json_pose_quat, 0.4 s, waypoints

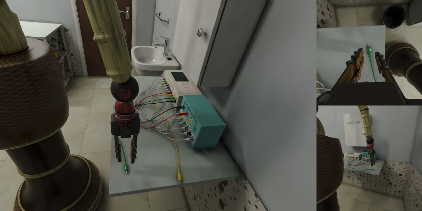R 337 -420 78, -5 -13 -99, -94 33 0, 34. Base. Camera 207 -769 604, 46 66 -60, 86 -50 11
{"arm": {"position": [0.337, -0.420, 0.078], "rotation": [0.056, 0.577, -0.814, 0.040], "gripper": 0.034}, "base": [0.000, 0.000, 0.000]}

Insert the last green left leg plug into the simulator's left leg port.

{"arm": {"position": [0.338, -0.412, 0.020], "rotation": [0.056, 0.609, -0.790, 0.043], "gripper": 0.019}}
